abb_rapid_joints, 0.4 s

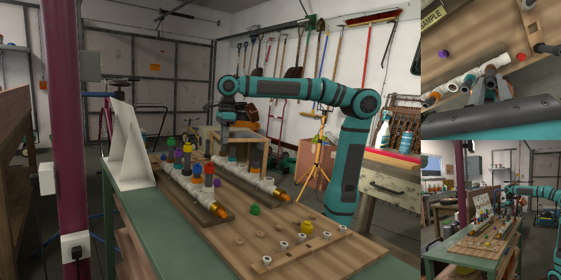R joints 32 -7 97 0 89 165, 502 -282 150, 0 0 -100, -30 -96 0, 25. Camera 1126 525 376, -55 -80 -22, -83 55 6
MoveAbsJ [32.5,-7.0,97.5,-0.2,89.3,164.7], vmax, fine, tool0;
g_MoveTo 25.5;

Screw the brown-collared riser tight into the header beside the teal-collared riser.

MoveAbsJ [32.4,-6.9,97.4,-0.1,89.4,118.6], vmax, fine, tool0;
g_MoveTo 40.5;
